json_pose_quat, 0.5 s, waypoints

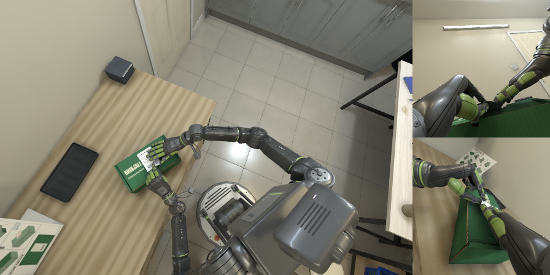R 517 154 907, 1 25 -97, 35 91 23, 31, tips 57 103 75, 27 144 97, 4 154 101, -17 145 97, -40 123 85. L 498 248 971, 95 -13 -29, -31 -21 -93, 0, tips 17 -37 124, 17 -48 124, 6 -45 63, -10 -43 56, -22 -42 51. Base. Camera 274 205 1885, 20 -26 -94, -60 -80 9
{"right": {"position": [0.517, 0.154, 0.907], "rotation": [0.019, -0.178, -0.976, -0.123], "gripper": 0.031, "thumb": [0.057, 0.103, 0.075], "index": [0.027, 0.144, 0.097], "middle": [0.004, 0.154, 0.101], "ring": [-0.017, 0.145, 0.097], "little": [-0.040, 0.123, 0.085]}, "left": {"position": [0.498, 0.248, 0.971], "rotation": [0.332, -0.602, 0.531, -0.495], "gripper": 0.000, "thumb": [0.017, -0.037, 0.124], "index": [0.017, -0.048, 0.124], "middle": [0.006, -0.045, 0.063], "ring": [-0.010, -0.043, 0.056], "little": [-0.022, -0.042, 0.051]}, "base": [0.000, 0.000, 0.000]}

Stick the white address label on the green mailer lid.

{"right": {"position": [0.518, 0.151, 0.897], "rotation": [0.023, -0.180, -0.977, -0.109], "gripper": 0.016, "thumb": [0.052, 0.103, 0.076], "index": [0.027, 0.140, 0.100], "middle": [0.004, 0.151, 0.105], "ring": [-0.018, 0.144, 0.099]}, "left": {"position": [0.499, 0.249, 0.972], "rotation": [0.333, -0.603, 0.530, -0.495], "thumb": [0.017, -0.050, 0.119], "index": [0.018, -0.041, 0.121], "middle": [0.006, -0.044, 0.063], "ring": [-0.011, -0.043, 0.056], "little": [-0.021, -0.042, 0.051]}}
